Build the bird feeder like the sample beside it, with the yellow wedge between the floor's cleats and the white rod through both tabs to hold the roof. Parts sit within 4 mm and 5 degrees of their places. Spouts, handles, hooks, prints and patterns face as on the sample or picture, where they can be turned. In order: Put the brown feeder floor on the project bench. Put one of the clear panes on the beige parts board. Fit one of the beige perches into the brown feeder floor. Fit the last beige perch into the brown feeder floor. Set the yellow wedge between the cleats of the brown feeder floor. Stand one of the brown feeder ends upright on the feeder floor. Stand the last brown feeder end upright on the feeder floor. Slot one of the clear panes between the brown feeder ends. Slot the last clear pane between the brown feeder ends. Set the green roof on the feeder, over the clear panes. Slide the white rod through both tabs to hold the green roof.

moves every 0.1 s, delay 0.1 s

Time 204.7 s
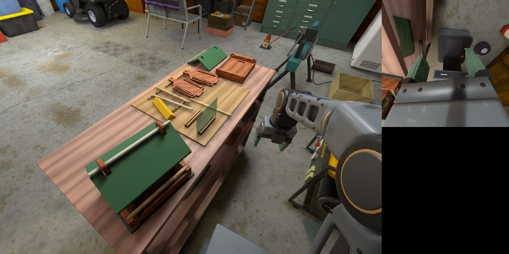C548 R573631342498600499598502479079e558545268 E528548

R524551489500491500500
R523551489500492500500
R523551488500492500500
R524551488500491500500
R524551489500491500500
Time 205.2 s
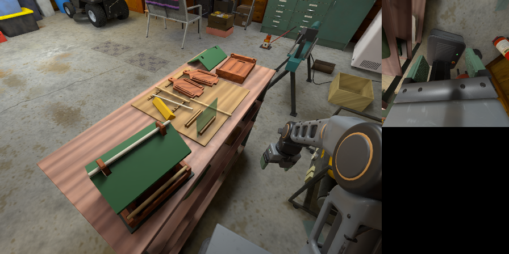C548 R585659336497600499600503495079e565551278 E528548

R523551489500491500500
R523551489501491499500
R524551488501491499500
R524551488500491500500
R524551489500492500500
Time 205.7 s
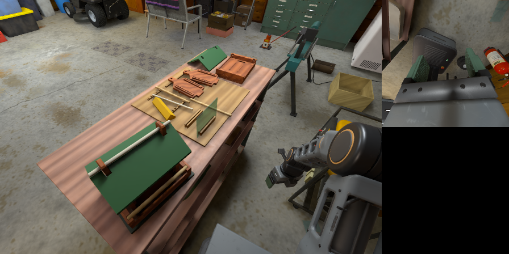C548 R598686330497600499599503512079e577564289 E528548

R523551489500492500500
R523551489500491500500
R524551489500491500500
R524551489501491499500
R524551488501492499500
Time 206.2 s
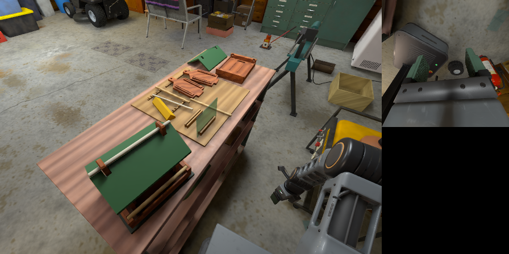C548 R610714325496600498596504528079e591585297 E528548

R523551488500492500500
R523550489500491500500
R522546490500492500500
R519540491500493500500
R514529494501495499500
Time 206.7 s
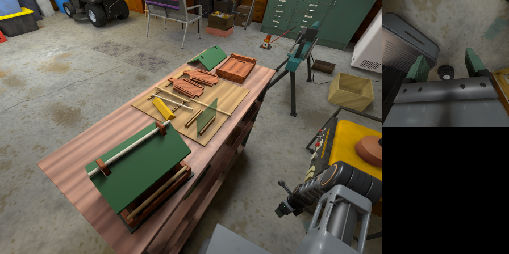C548 R622740319496600498591504542079e603610296 E528548

R508518496501497499500
R504508499
hold
R500499500
hold
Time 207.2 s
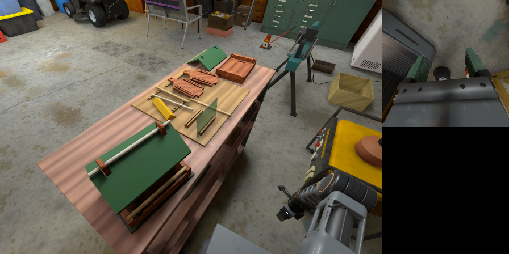C548 R625746318497600498589503546079e605619295 E528548

B501500499
B506500492
B517500480
B529499467
B540499458
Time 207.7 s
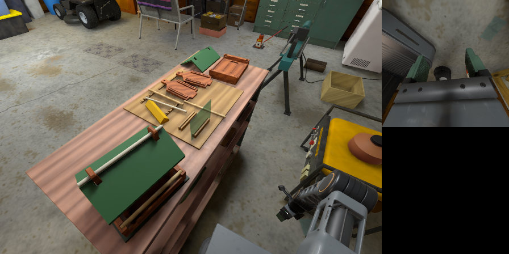C548 R626746318497600499589503545079e604619294 E528548

R501500500 B549498449
B557498439
B562497430
B563496426
R500501499 B562496425
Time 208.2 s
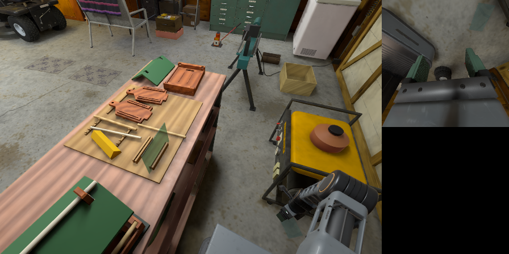C548 R626746317497600498589503546079e602619293 E528548

R500500499 B560497430
B554497438
B546498445
B537499456
B525499472
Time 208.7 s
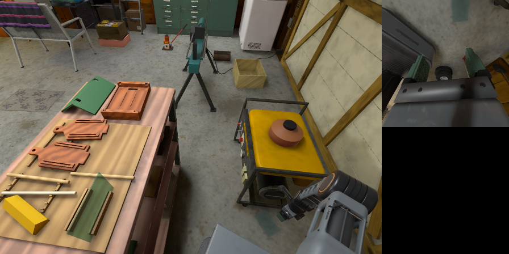C548 R625746317497600498589503546079e603619293 E528548

R499499500 B513500485
hold
hold
hold
R500500501
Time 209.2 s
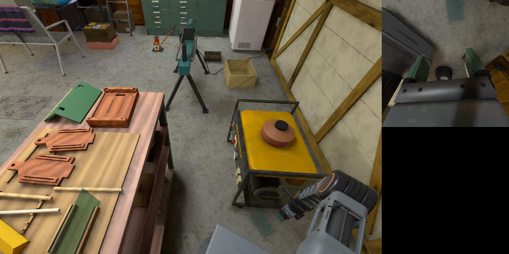C548 R626746317497600498589503545079e605619295 E528548

hold
hold
hold
hold
hold
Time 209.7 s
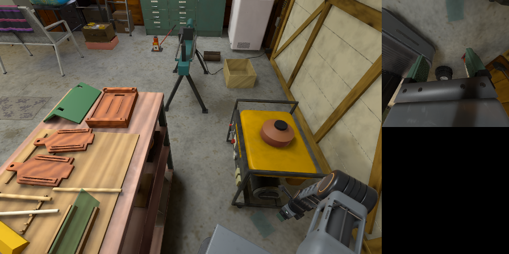C548 R625746318497600498589503546079e605619295 E528548

R500501500
R500503500e500503500
R500507500e500507500
R500510500e500510500
R500513500e500513500
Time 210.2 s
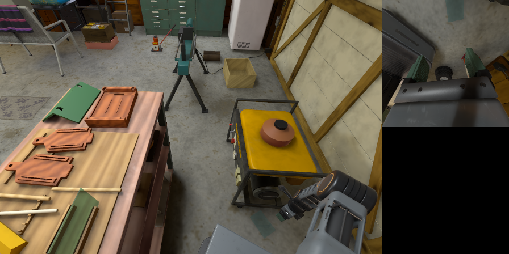C548 R625747318497600498589503546079e605618295 E528548

R500516500e500516500
R500520500e500520500
R500522500e500522500
R499525500e500525500
R500527500e500527500
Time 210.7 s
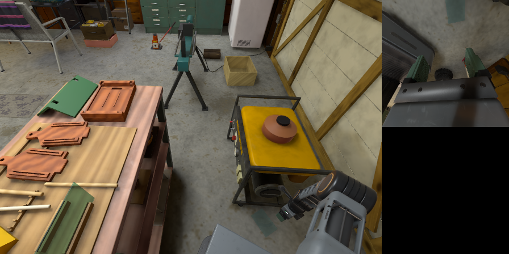C548 R625747318497600498589503546079e605618295 E528548

R500525500e500525500
R501523500e500523500
R500522500e500522500
R500523500e500523500
R500522500e500522500
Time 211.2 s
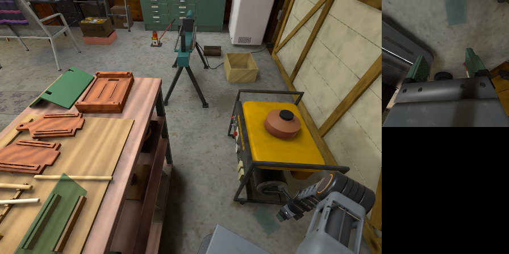C548 R625748318497600498589503545079e605619295 E528548

R500522500e500522500
R500520500e500520500
R500519500e501519500
R500520500e500520500
R500522500e500522500
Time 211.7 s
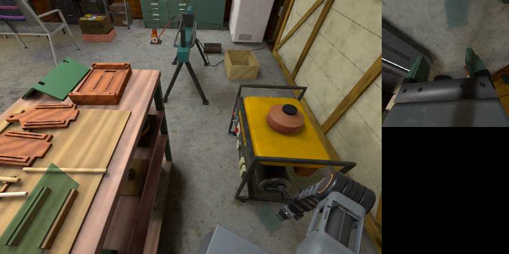C548 R625748318497600498589503546079e605619295 E528548

R500523500e500523500
R500523500e500523500
R500522500e500522500
R500521500e500521500
R500520500e500520500
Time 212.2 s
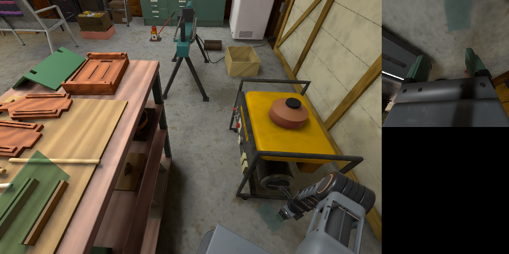C548 R625748318497600498589503546079e605619295 E528548

R500520500e500520500
R500520500e500520500
R500520500e500520500
R500520500e500520500
R500520500e500520500
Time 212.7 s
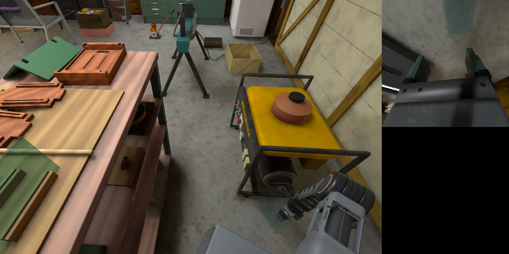C548 R625748318497600498589503546079e605619295 E528548

R500520500e500520500
R500519500e500519500
R500519500e500519500
R500519500e500519500
R500519500e500519500
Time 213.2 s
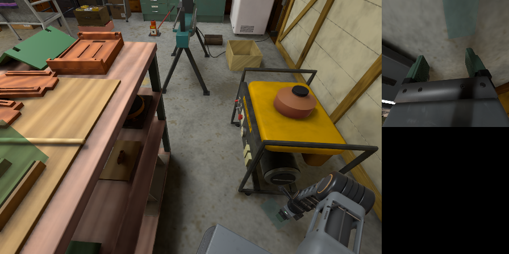C548 R625748318497600498589503546079e605619295 E528548

R500519500e500519500
R500519500e500519500
R500519500e500519500
R500519500e500519500
R500519500e500519500
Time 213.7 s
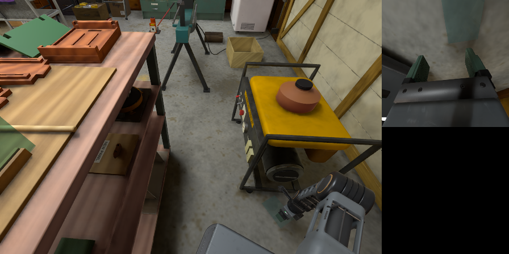C548 R625748318497600498589503546079e605620295 E528548

R500518500e501518500
R500521500e500521500
R500523500e500523500
R500523500e500523500
R500520500e499520501
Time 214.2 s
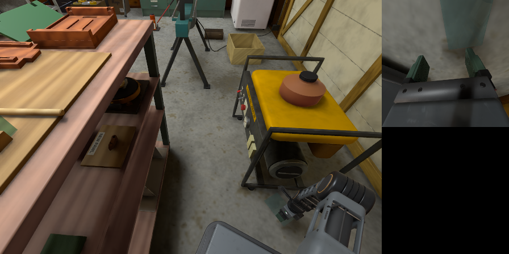C548 R625748318497600498589503546079e605619295 E528548

R500518500e500518500
R500515500e501515500
R500512500e500512500
R500509500e500509500
R500505500
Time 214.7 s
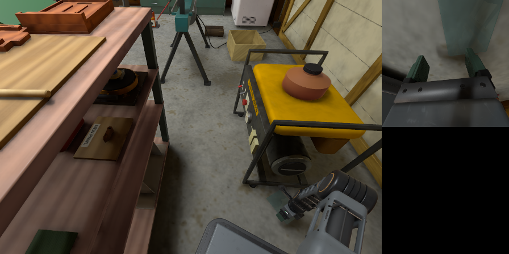C548 R625746318497600498589503546079e605618295 E528548

hold
R500501500
hold
hold
R503502504
R506505509
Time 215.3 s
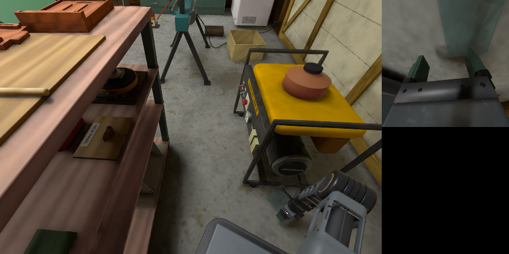C548 R626747318497600498589503546079e605619295 E528548

R511507516
R516508521
R518507524
R518507525
R517512523
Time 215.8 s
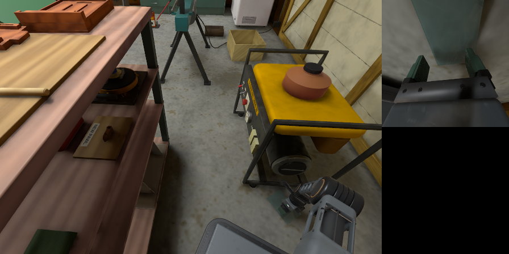C548 R633750328497600498589504546079e604628295 E528548

R514517518
R508517510
R503512504
R501507501
hold
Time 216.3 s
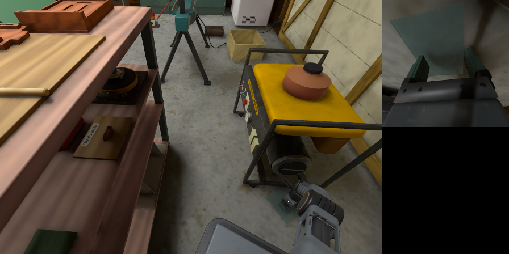C548 R638757334497600498589504545079e600646291 E528548

hold
hold
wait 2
R499500500
hold
hold
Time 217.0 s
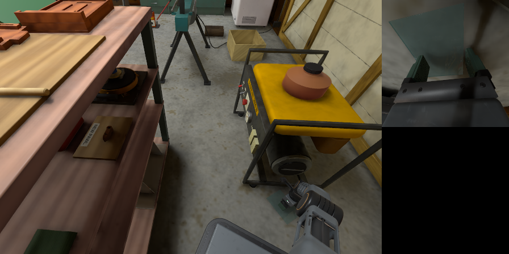C548 R638757334497600498589503545079e600646291 E528548

hold
R500503500
R500506500
R500507500500501499500
R500505500
R500504500
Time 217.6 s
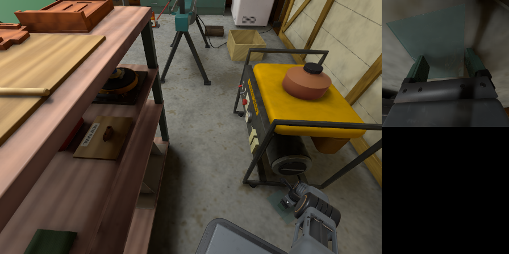C548 R638759334498600498589503545079e599649290 E528548

R500503500
R500503500
R500503500
hold
hold
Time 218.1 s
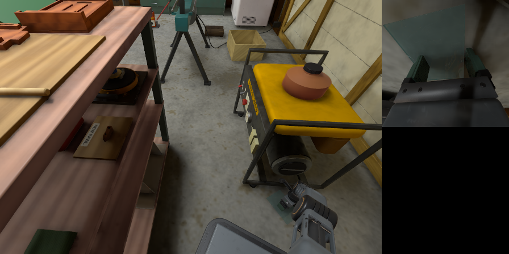C548 R638760334498600498589503545079e598652290 E528548

R500504500501500499500
R500505500501500499497
hold
R500505500501500498496
hold
hold
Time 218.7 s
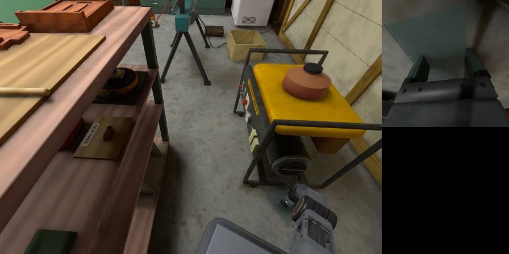C548 R638760334498600498589503545077e599652289 E528548

hold
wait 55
R500504499501500498500
R500503499501500497500
R500502500502500495500
R500502500503500494500
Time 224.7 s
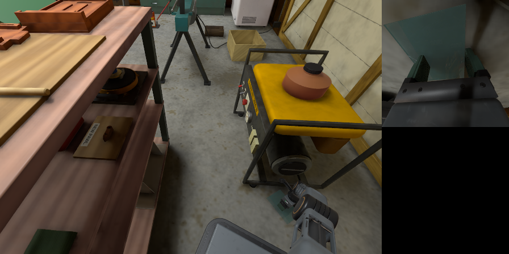C548 R638760334499600499589501545077e599651290 E528548

R500501500503500493500
R500500499504500492500
R500498499504500491497
R499496499505500490500
R499496499505500490500
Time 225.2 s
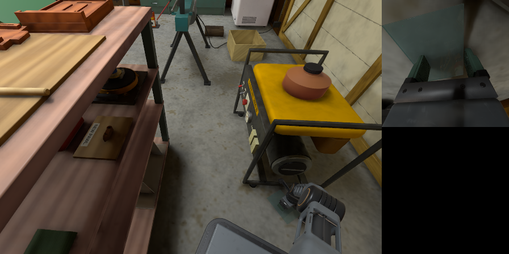C548 R638759334511599505589488544075e600642293 E528548

R499496499504500492500
R499496500503500494500
R499496500503500494500
R499496500503500495500
R499497500503500496500
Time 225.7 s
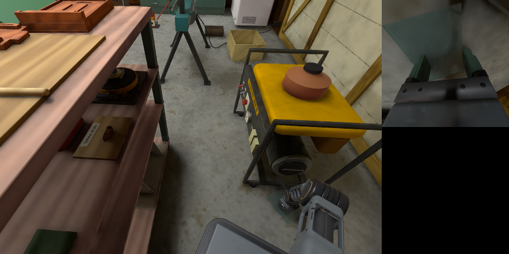C548 R637757334524596511586473543072e600635296 E528548

R499497500502500496497
R499498499502500496500
R500497500502500495500
R499497499502500496500
R499497499502500495500
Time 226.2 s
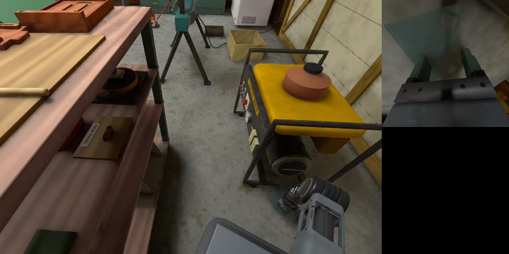C548 R637755334532593516584464542069e599632298 E528548

R498497499502500495500
R498497500503500494500
R499496500504500494500
R498496499504500493500
R498495499504500493500
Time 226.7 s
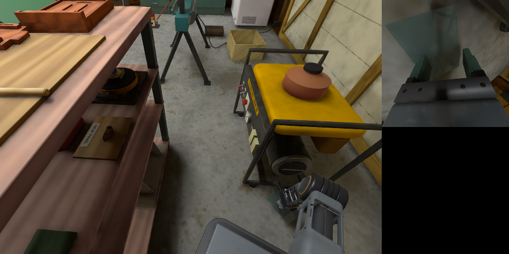C548 R636753334541589521579454540069e598630299 E528548

R498496499504500493500
R498496499503500494500
hold
hold
hold
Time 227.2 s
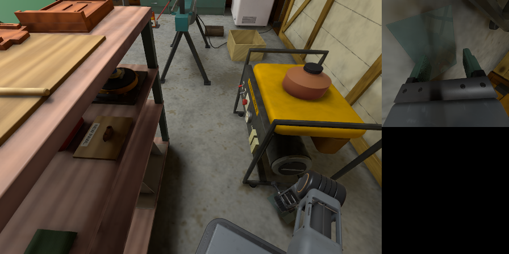C548 R635751333549583525574445537069e597629300 E528548

R502500500498500504509
R504500500496501508500
R505500501495501509500
R504502501495500510500
R503502501495500509500
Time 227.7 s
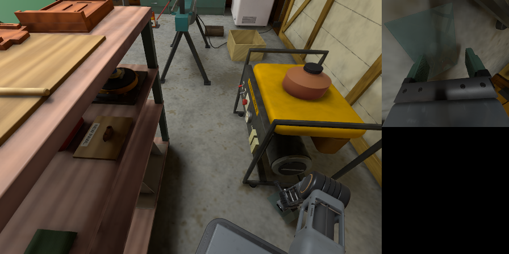C548 R637751333540589520580455540078e598628299 E528548

R502502502496500508500
R500501502498500506500
R500501501499500504500
R502502500498500503500
R502503500497500504500
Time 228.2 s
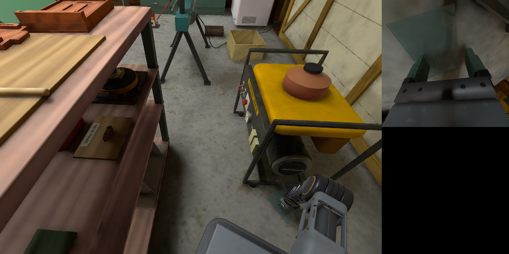C548 R637752334530594515585467542078e600629298 E528548

R501502500497500505500
R501502500497500505500
R501503500497500506500
R501505500496499509500
R501507501494499512500
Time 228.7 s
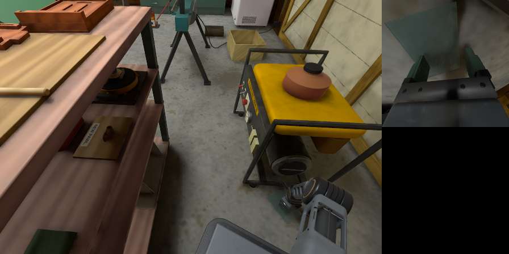C548 R638754334520598509588478543078e601632296 E528548

R501507502494500513500
R500507501494500512500
R500506501495500510500
R499505500497500507500
hold
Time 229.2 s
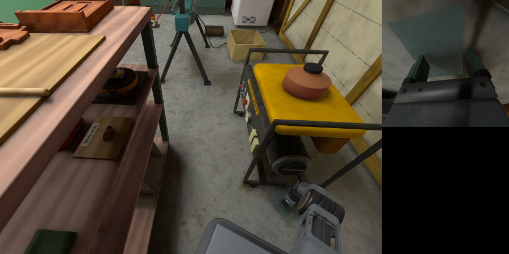C548 R638757334499600499590501544078e601645292 E528548

hold
hold
R501502500
R501505500
R500506500
R500505500
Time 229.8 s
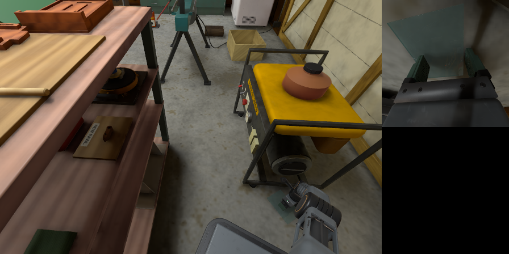C548 R638759334498600499590503544078e600649290 E528548

R500503500
R500503500
R500502500500500499500
R500502500
hold
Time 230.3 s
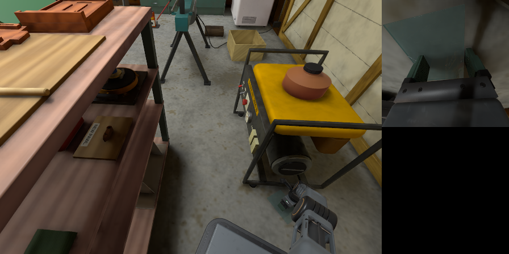C548 R638760334498600498590502544078e599652289 E528548

hold
R500503495500502500500
R501503491500504500500
R501503486500506499500
R501502484500507499500
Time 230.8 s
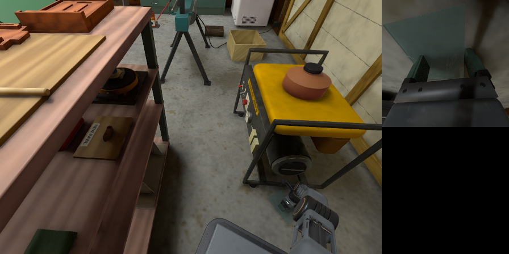C548 R639760333498600498591503542078e600651289 E528548

R501503481500509500500
R502503479500510500500
R502503477500510499500
R501503476500510499500
R501503476500511500500
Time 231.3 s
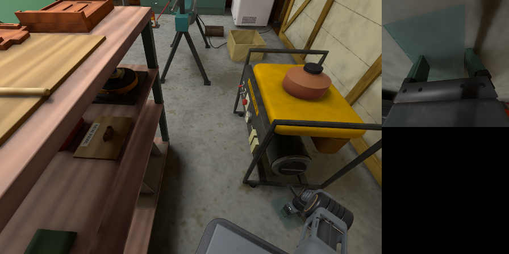C548 R640760324498600499596502527078e605643289 E528548

R501503476500511500500
R501503475499511499500
R500502476499511499500
R500503477500511499500
R500503478500510499500
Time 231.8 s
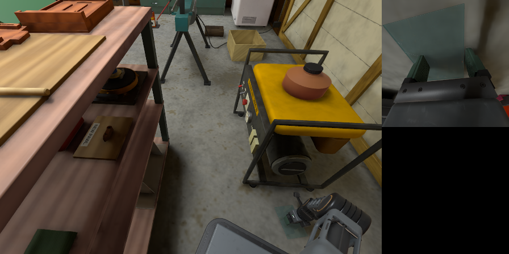C548 R641760312497600499600503508078e610637286 E528548

R500503479499509500500
R500503482499508500500
R500503485500507499500
R500502487500506499500
R499503491
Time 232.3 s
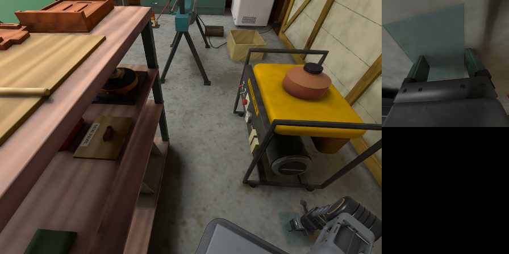C548 R641760303497600500600503492078e614634282 E528548

hold
hold
R499504499
R499505500499500499497
hold
R500505500500500498500
